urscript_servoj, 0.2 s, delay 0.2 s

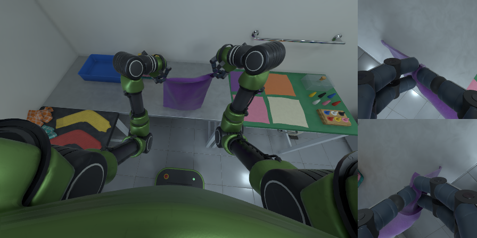R joints -4 31 136 30 -106 155, 561 -123 392, 45 9 -89, -57 -74 -36, 0, tips 0 -9 145, 12 4 146, -12 6 146. L joints -4 23 136 30 -99 150, 561 123 341, 45 -9 -89, 56 -74 36, 0, tips 0 8 143, 12 -7 145, -12 -7 145. Torso joints 598. Base. Head 5 62. Camera 98 6 784, 46 4 -88, 9 -100 0
servoj([-0.0773, 0.5487, 2.3821, 0.5274, -1.8529, 2.6976]) # right
rq_move(255) # right
set_thumb([0.000, -0.009, 0.145]) # right
set_index([0.012, 0.004, 0.146]) # right
set_middle([-0.012, 0.006, 0.146]) # right
servoj([-0.0769, 0.3953, 2.3809, 0.5165, -1.7193, 2.6121]) # left
rq_move(255) # left
set_thumb([0.000, 0.008, 0.143]) # left
set_index([0.012, -0.007, 0.145]) # left
set_middle([-0.012, -0.007, 0.145]) # left
set_torso([0.598])
set_base([0.000, 0.000, 0.0000])
set_head([0.0888, 1.0828])

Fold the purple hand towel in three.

set_thumb([0.000, 0.007, 0.137]) # right
set_index([0.012, -0.008, 0.140]) # right
set_middle([-0.012, -0.007, 0.141]) # right
set_thumb([0.000, 0.000, 0.139]) # left
set_index([0.012, -0.001, 0.142]) # left
set_middle([-0.012, -0.001, 0.142]) # left
set_base([0.000, 0.000, -0.0002])
